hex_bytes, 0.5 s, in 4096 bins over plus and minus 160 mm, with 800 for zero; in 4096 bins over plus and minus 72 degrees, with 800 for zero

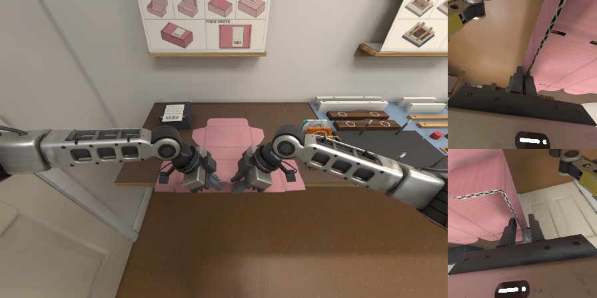R 35 437 263, -50 87 0, 1 0 -100, 26. L -15 435 261, 53 85 1, -1 0 100, 3. Base. Head 0 47. Camera 481, 0 73 68, 100 0 0

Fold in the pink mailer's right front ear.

8008037FE800800800FF48017FC7FE800800800FFF800800800800800
